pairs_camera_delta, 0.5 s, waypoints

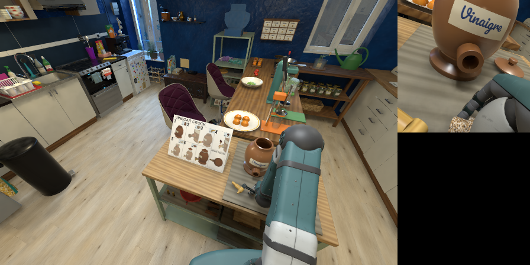R 306 338 897, -24 56 79, 71 -46 53, 11, tips 16 29 125, 15 66 125, 7 44 67. Base. Camera 1724, 0 -76 -65

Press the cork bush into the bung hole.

position x=+1 y=+0 z=+1 rotation rx=+1.6 ry=+1.1 rz=+3.1 grip=-11 thumb thumb_x=+0 thumb_y=+5 thumb_z=-1 index index_x=+0 index_y=-5 index_z=-1 middle middle_x=+0 middle_y=+0 middle_z=+0 | base forward=-1 left=+0 turn_left=+0.0
